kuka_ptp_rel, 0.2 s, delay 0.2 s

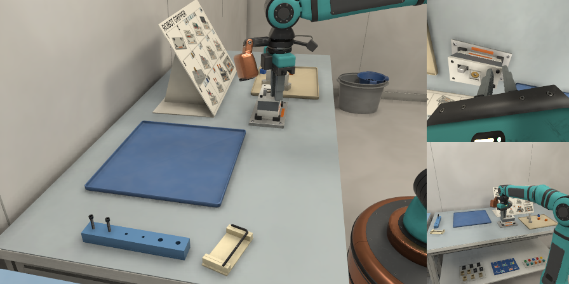R joints -24 -6 105 0 81 -16, 549 215 86, 0 0 -100, -64 77 0, 21. Camera 254 1189 495, 39 -78 -48, -90 -44 -2

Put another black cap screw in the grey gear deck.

PTP_REL {A1 -0.01, A2 -0.01, A3 -0.58, A4 0.00, A5 0.62, A6 0.04}
GRIP(21.7)
